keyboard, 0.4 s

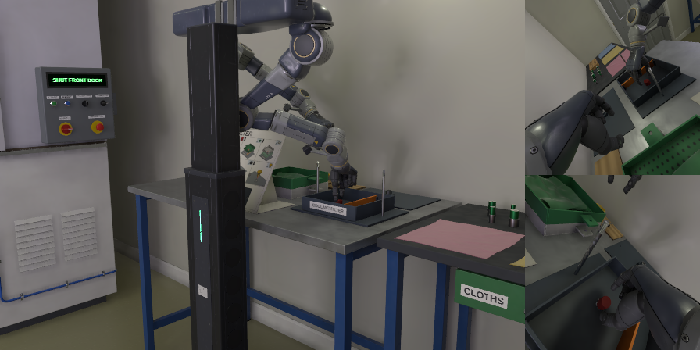R 259 357 1624, 0 100 8, 45 -7 89, 30, tips 15 16 124, 15 77 126, 6 43 74, -10 41 66, -21 39 59. L 232 220 1873, 10 99 -13, -61 17 77, 26, tips 15 -19 124, 15 -75 125, 7 -44 74, -10 -40 66, -22 -39 60. Base. Camera 1270, 0 17 99, 100 1 0

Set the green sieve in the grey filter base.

R> d3 r45 w3 k1 q1 x1 L> a40 f7 w44 i2 q1 j2
